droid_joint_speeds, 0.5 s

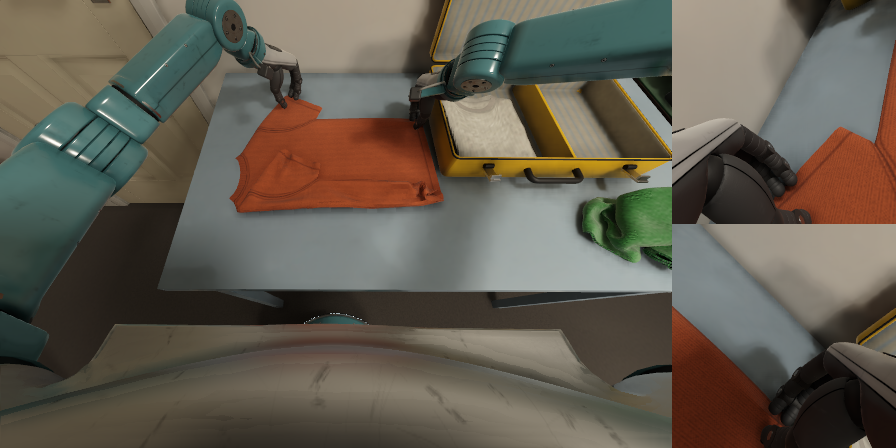R joints 121 35 -125 95 61 -46 76, 647 -189 16, 0 0 -100, 100 4 0, 11, tips 15 34 124, 21 60 125, 4 61 125. L joints 84 20 -58 60 61 -62 -2, 720 127 16, 0 0 -100, -84 55 0, 25, tips 15 -27 124, 21 -66 126, 4 -67 125. Torso joints 161. Base. Head 1 66. Camera 195 1 409, 41 0 -91, 1 -100 0

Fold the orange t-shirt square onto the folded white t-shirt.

[0.00, 0.01, 0.00, 0.01, -0.01, -0.01, 0.01, 1.00, 0.003, 0.018, -0.004, 0.000, -0.013, -0.004, 0.000, -0.007, -0.002, -0.01, 0.03, 0.00, 0.06, 0.00, -0.01, 0.02, 0.89, 0.000, -0.014, 0.000, 0.000, 0.017, -0.002, 0.000, 0.016, 0.000, 0.000, 0.000, 0.000, 0.000, 0.00, 0.00]
